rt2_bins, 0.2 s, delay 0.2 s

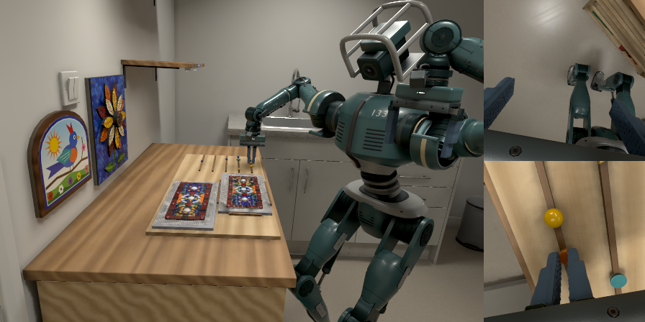R 189 -485 34, 0 0 -100, 84 -54 0, 10. L 329 292 307, 0 0 -100, 0 -100 0, 110. Base. Camera 995 629 449, -54 -79 -29, -84 55 5

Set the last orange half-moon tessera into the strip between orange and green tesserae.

0 128 128 133 128 128 128 254 128 128 128 128 128 128 0 128 128 128
